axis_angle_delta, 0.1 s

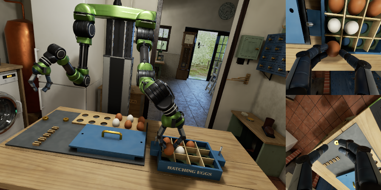R 468 -303 180, 11 -8 -99, -82 56 -14, 25, tips 0 -22 145, 12 20 146, -12 20 146. L 704 438 111, 0 7 -100, 0 100 7, 27, tips 0 22 145, 12 -22 147, -12 -22 147. Base. Camera 1275 336 501, -95 -6 -32, -10 99 12

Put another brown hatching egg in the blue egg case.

right position: 0.0 0.0 0.0; gripper: 2.5; thumb: 0.0 0.0 0.0; index: 0.0 0.0 0.0; middle: 0.0 0.0 0.0
left position: 0.0 -0.1 0.1; gripper: 1.2; thumb: 0.0 -0.8 -0.2; index: 0.0 0.8 -0.3; middle: 0.0 0.6 -0.2
base: 0.0 0.0 0.0
